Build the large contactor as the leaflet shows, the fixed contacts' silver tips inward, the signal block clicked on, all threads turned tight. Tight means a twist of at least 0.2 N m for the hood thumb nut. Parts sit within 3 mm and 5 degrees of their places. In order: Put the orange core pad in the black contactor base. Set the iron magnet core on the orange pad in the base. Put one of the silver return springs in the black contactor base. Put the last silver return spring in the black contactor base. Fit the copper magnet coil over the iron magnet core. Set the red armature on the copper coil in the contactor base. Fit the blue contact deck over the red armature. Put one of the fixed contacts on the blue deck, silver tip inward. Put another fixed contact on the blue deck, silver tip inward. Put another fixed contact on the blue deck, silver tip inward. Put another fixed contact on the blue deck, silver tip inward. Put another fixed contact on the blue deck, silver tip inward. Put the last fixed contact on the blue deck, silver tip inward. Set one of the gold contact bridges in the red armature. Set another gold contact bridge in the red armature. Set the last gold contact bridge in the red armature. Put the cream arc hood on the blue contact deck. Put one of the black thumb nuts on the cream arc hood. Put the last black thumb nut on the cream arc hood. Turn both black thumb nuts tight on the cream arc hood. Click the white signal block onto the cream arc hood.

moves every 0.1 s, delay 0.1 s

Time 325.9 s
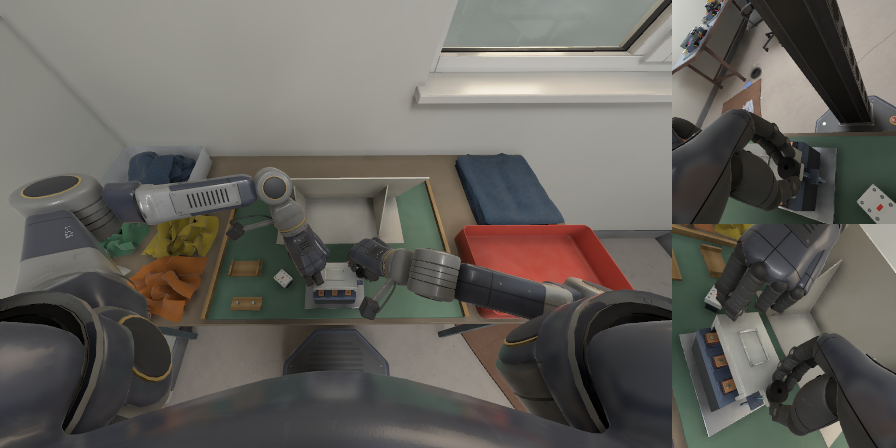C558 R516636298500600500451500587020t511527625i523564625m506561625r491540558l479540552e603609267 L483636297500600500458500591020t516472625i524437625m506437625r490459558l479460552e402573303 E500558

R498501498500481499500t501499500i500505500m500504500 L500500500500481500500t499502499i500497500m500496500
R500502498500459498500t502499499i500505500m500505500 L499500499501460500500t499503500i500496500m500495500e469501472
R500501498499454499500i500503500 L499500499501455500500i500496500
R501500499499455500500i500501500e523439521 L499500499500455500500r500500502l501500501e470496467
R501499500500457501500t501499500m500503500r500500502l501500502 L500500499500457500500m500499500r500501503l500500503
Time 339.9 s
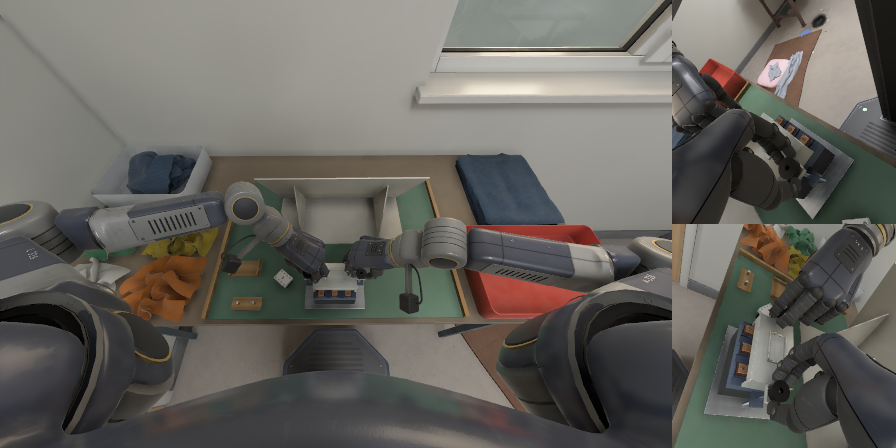C558 R516636297500600500406500534021t515528624i524564626m507564626r490540566l479539559e617581275 L483636297500600500409500540022t515473625i524436625m506437625r490460566l479461559e388575288 E500558

Rt503528490i498486495m499489494l501500497 Lt501490498i499505499m500503499
Rl501501497 Lt502483496i499509498m500505497r500500497l500500497
Rm500488495r500500497l501501497 Lt501485496i499507498
R500500499500506500500 L499500499500506500500t501484496i499507498m500506497l501500497
R500500499500520500500r500500497l500500498 L500500499500520500500t502482495i499508498m500507497r500500497l501499498
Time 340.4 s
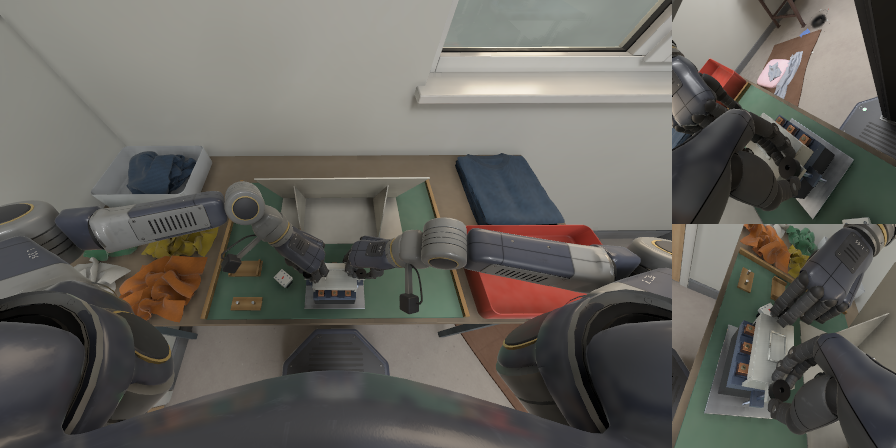C558 R516636297500600500407500538017t515531624i525563625m506563625r490540561l479540555e617582274 L483636297500600500410500544018t515470624i524437625m506438625r490460563l479461557e388575288 E500558

R500500499500531499500r500500497l500500498 L500500499500532500500t502481494i499510497m500508496l501499498
R500500500500536500500 L500500498500536500500t500480493m500509496r500500497l500500498e526499528
R500499500501537500500r500501497l500501498 L500500498500537500500t498478492i498513496r500500497l500500498
R500499500501537499500 L499500498500537501500t496476491i497514495m500509496l500500498
R500499500501531499500t509525491l500501498 L499499498500531501500t495475490i497515495r499499497l500499498e527495523
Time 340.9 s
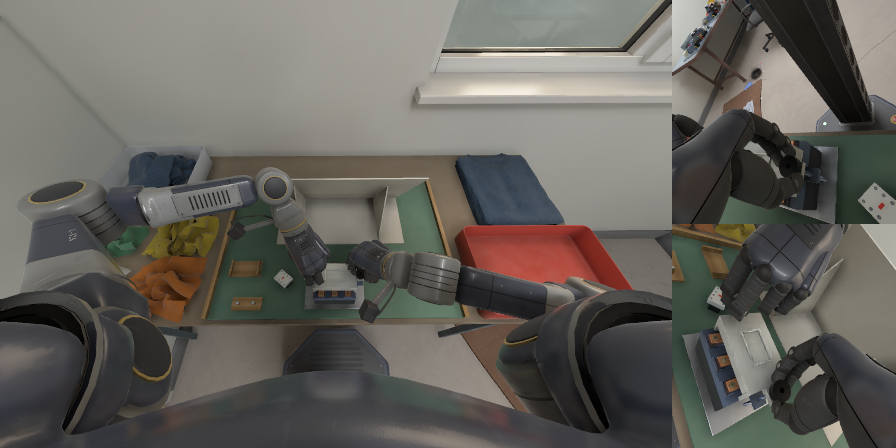C558 R516636297500600499449500586016t510532623i525561625m507564625r490541557l479541552e604608267 L483636297500600500455500590016t520469624i524436625m506439624r491460559l479460553e402576302 E500558

R501499500501517500500r499501499 L499499498500517500500l500499498
Rt512525490m499487494l500501499 Lt493475490
R501499500500501499500
Rt513525490i496489496r500501499 L498500498t491475490r500499499l500499499
hold
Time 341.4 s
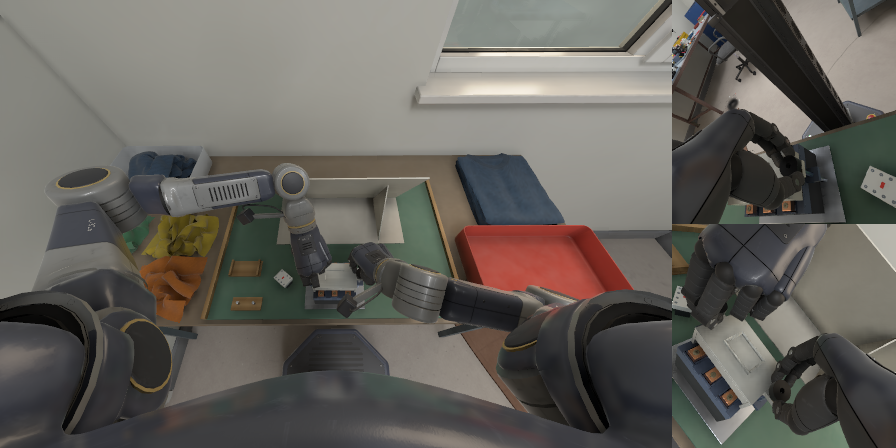C558 R516636296499600500463500593016t510532623i525561625m507564625r490542556l478542551e599613267 L483636297501600500469500595016t521469624i523436626m506440624r490459557l478459551e406575305 E500558

hold
L500500499500500500500t490475490m500508497r500498499
Rt512526490i497487495
Lt488475490
hold
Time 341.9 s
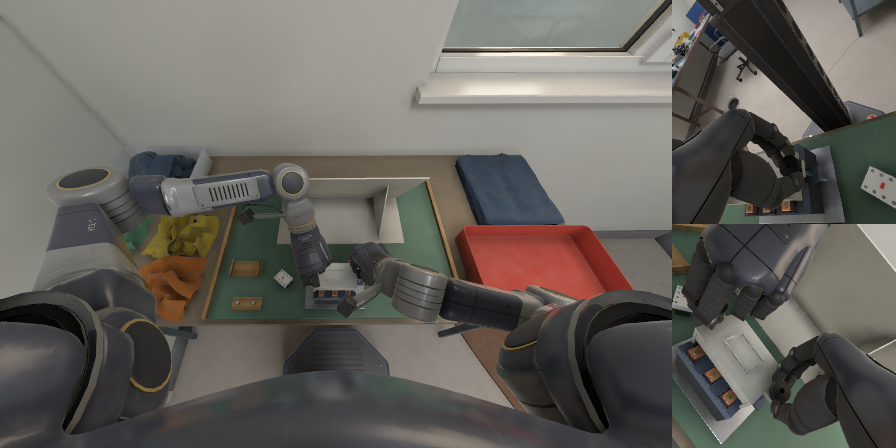C558 R516636297500600500462500593017t513531624i524562625m507564625r490543556l478542551e600613267 L483636297501600500468500595016t521469624i523436626m506440624r490457556l478458551e406575305 E500558

Rt509519494i498491497m499491496 Lt493483494i499511496m500506497
Rt502506499i499497499m500497499 Lt498495498i500503499m500502499
Rt499499500i500501500m500501500 Lt508501500i500499500m500499500
Rt499498500i500502500m500502500 Lt507502500i500498500m500497500
Rt500497500i500503500m500504500 Lt505503500i499497500m500496500
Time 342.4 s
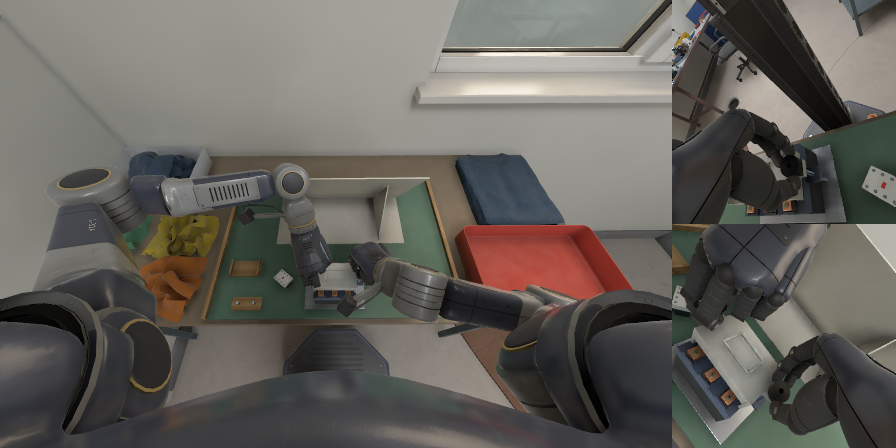C558 R516636297500600500463500593021t512529624i524564625m507565625r490543556l478542551e599613267 L484636297501600500469500595020t518472624i523434626m505439624r490457556l478458551e406575305 E500558

Rt500496500i500504500m500505500r500500501 Lt502504500i500496500m500494500r500500501
Rt501494500i500506500r500497503l500499501 Lt498505500i500496500m500492501r500501502l500501501
Rt502496500i500504500r500498506l501498505 Lt496504500m501494501r500502506l501502505
Rr500499504l500498504 Lt496502500r500501504l500502504
Rr500500503l501498506 L500499499r500502506l501502506
